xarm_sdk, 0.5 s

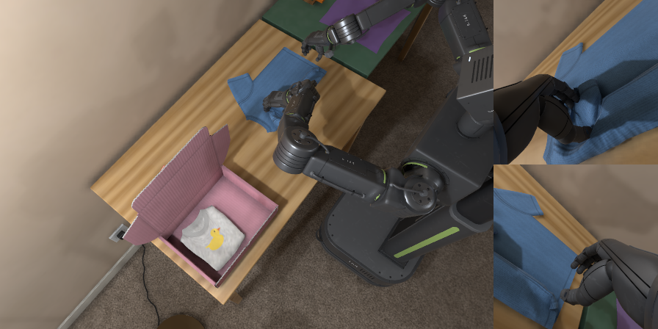R 574 -132 107, 0 0 -100, 100 -1 0, 35, tips 12 15 104, 17 63 105, 3 63 105, -10 63 103, -23 65 92. L 575 68 16, 2 1 -100, -99 -13 -2, 42, tips 13 -12 104, 18 -67 105, 3 -66 104, -10 -63 102, -23 -65 92. Base. Camera 194 657 1116, 27 -29 -92, -78 -62 -4
right.set_servo_cartesian([574.2, -132.0, 107.4, 180.0, 0.0, 89.3])
right.set_gripper_position(372)
right.move_thumb(12.1, 15.2, 104.5)
right.move_index(17.5, 63.1, 105.1)
right.move_middle(3.1, 63.1, 105.5)
right.move_ring(-10.3, 63.4, 102.6)
right.move_little(-23.1, 65.3, 91.9)
left.set_servo_cartesian([574.6, 68.3, 15.5, -178.8, 0.3, -82.6])
left.set_gripper_position(441)
left.move_thumb(13.1, -12.1, 104.1)
left.move_index(17.5, -67.3, 105.2)
left.move_middle(3.2, -65.8, 104.5)
left.move_ring(-10.2, -63.3, 102.2)
left.move_little(-23.3, -65.2, 92.0)
base.move(0.0, 0.0, 0.0)

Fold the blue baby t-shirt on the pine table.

right.set_servo_cartesian([574.4, -131.8, 107.4, 180.0, 0.0, 89.3])
right.move_thumb(12.3, 15.9, 104.5)
right.move_index(17.4, 62.7, 105.1)
right.move_middle(3.1, 62.7, 105.4)
right.move_ring(-10.3, 62.8, 102.5)
right.move_little(-23.1, 64.8, 91.9)
left.set_servo_cartesian([583.8, 69.4, 14.4, -178.9, 0.4, -82.7])
left.set_gripper_position(728)
left.move_thumb(13.3, 2.6, 103.4)
left.move_index(17.5, -74.9, 105.3)
left.move_middle(3.2, -81.8, 104.5)
left.move_ring(-10.2, -73.7, 102.1)
left.move_little(-23.3, -75.4, 91.9)
base.move(0.0, 0.1, 0.0)
